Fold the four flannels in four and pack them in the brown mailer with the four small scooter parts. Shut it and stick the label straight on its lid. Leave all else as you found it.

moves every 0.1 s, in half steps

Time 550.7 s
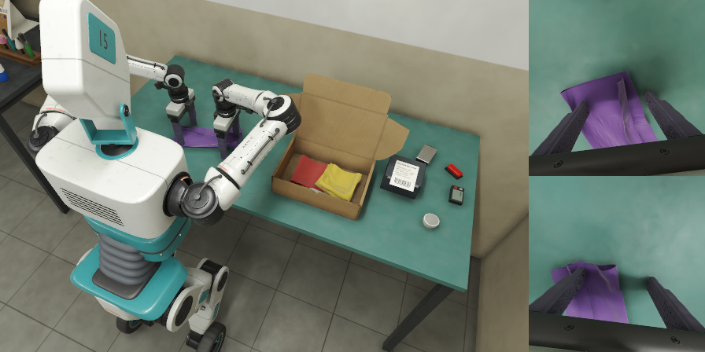C550 R468752495501600501467501406106e512661438 L425752512501600500533499594098e354661504

R502496500 L500496502
R502488500 L500488502
R500476500500500502500 L502474500
R498464500 L502462500e500476492
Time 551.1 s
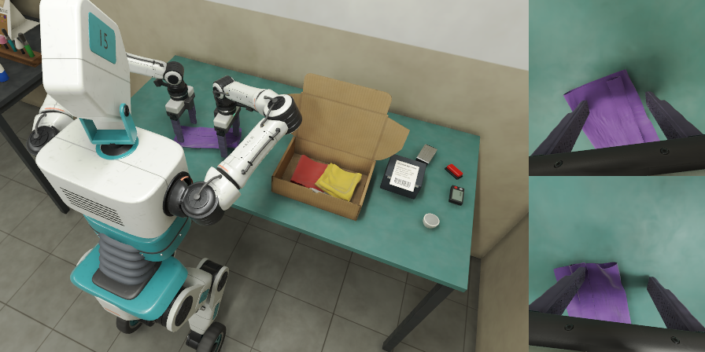C550 R468749495500600501467501406107e512660437 L425748512501600501533499594098e353659503

R500452500e496472491 L500452500
R500448500 L500450500
R500466500 L500466500
R500488500
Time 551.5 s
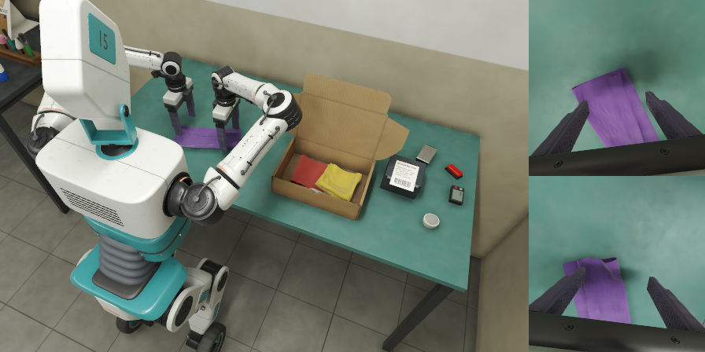C550 R468740494500600501467501406107e512655435 L425740512501600501533499594098e352655502

hold
hold
R489502502503486497500 L483492519499512498494
R479502503504472493500 L466486537497524495489
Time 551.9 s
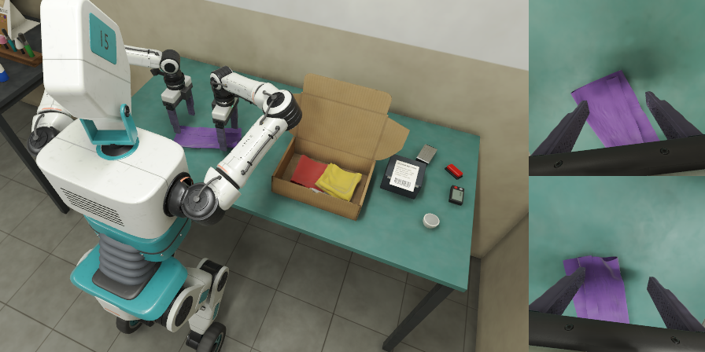C550 R467740495502600502474502404107e511655435 L423739515502600500539499592098e351655502

R472500506506466491500 L458482546495530495500
R474500506506466491500 L461484542493530494484
R478500505506466491500 L464484537493530494500
R476502505506466491500 L465486535496528493495e469508499
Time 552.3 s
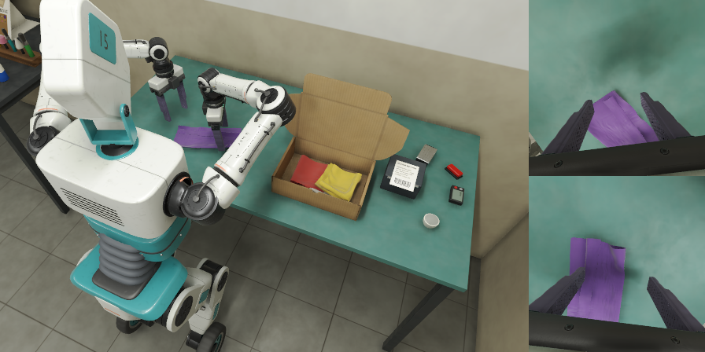C550 R461740496507599508500508400107e507654438 L415735524506600494559501581076e341659502

R476502505506466491500 L470486532496528493500
R478502505504466491500 L473488526496530493495
R480502506504466491500 L477492519495530495500
R481502504506466491503 L480494516495530495500
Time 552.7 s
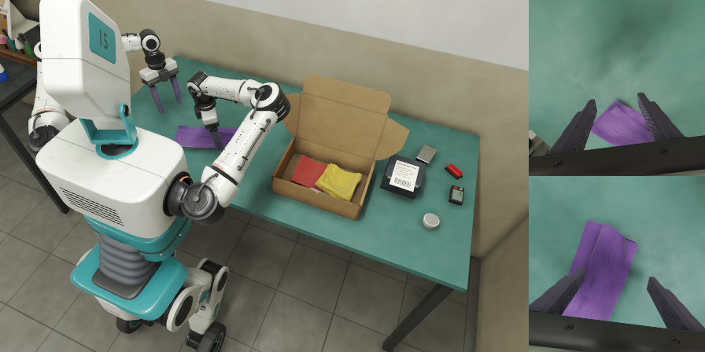C550 R457741497512598514526511404107e504653440 L409733529509599489575500566071e336661502

R481502504506466493500 L483494510493532496500
R480502506504466493500 L484496506493532496500
R480502506504466491500 L485498505491534496500
R483502504506466491500 L483496504490534498500e512504503
